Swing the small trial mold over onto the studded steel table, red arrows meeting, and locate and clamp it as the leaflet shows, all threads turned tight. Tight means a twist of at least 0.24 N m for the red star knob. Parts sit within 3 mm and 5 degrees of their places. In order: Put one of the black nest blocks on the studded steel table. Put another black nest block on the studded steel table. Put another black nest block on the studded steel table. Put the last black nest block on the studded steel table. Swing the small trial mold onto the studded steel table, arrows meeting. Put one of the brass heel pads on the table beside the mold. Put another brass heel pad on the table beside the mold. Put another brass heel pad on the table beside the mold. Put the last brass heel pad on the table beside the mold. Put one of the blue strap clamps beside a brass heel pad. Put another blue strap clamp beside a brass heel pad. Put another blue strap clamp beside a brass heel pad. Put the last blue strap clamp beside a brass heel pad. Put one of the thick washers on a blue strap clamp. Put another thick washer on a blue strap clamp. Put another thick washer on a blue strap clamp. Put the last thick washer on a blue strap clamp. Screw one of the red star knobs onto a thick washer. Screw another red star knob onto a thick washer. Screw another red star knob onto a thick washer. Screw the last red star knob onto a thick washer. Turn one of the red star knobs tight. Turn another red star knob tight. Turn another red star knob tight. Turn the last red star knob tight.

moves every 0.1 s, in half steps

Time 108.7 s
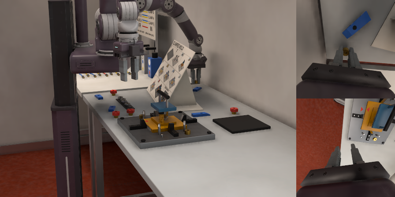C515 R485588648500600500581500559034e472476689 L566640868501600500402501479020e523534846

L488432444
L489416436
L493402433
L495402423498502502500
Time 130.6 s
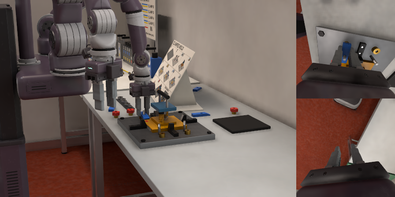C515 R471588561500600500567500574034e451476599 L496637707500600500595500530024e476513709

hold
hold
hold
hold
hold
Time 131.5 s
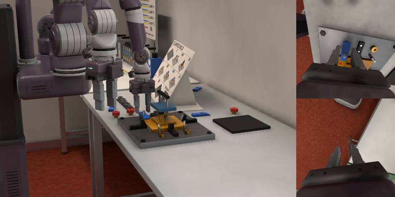C515 R471588561500600500567500574034e451476599 L495632707500600500595500530036e474509709

L460452556500510500510
L443476580500514500500
L433502595500518500500
L428518601500520502500
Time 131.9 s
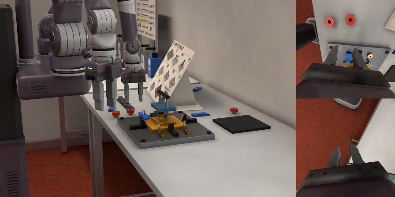C515 R471588561500600500567500574034e451476599 L485627722501600500598499520046e468502721

L428520601502520502500
L426520600502518500500
L429520597500518500500
L433516595500518500500
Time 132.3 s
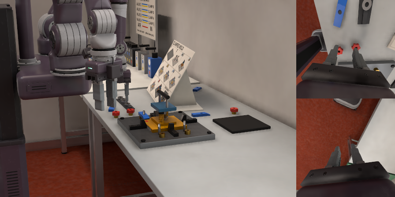C515 R471588561500600500567500574034e451476598 L471631741500600500600500508046e463506741

L439514592502518500500
L449510577502514500500
L463506560502510500500
L480502538502506500500
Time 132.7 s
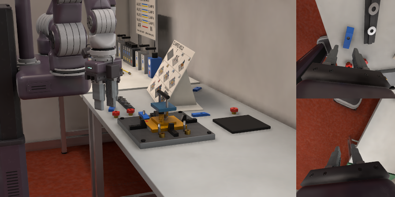C515 R471588561500600500567500574034e451476598 L458635759501600499600499496046e453509755

L494500517
hold
hold
hold
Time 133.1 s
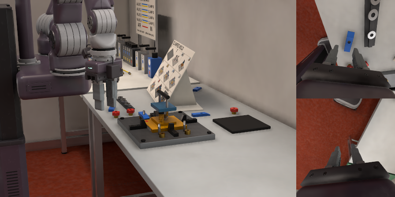C515 R471588561500600500567500574034e451476598 L457635761501600500600499495046e451509756

hold
L508516501500502502500
L516532502
L514540502
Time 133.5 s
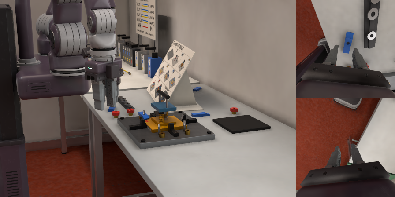C515 R471588561500600500567500574034e451476598 L459639761499600500600501494046e453513756

L506540501
L498532500500502500500
L498520500
L498510500
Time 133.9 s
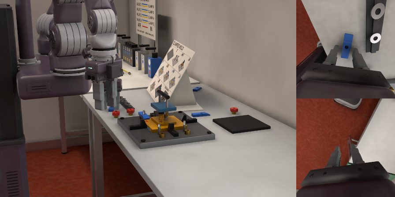C515 R471588561500600500567500574034e451476598 L460646761499600500600501493046e454520756

hold
hold
L500498500500500498460
L500498500500500500460
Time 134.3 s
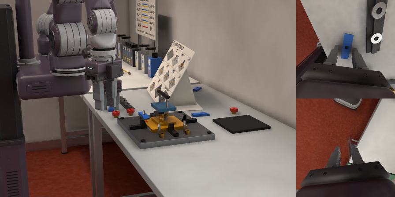C515 R471588561500600500567500574034e451476598 L460646761500600500600500493028e453520756

L498498500500500500471
hold
hold
hold
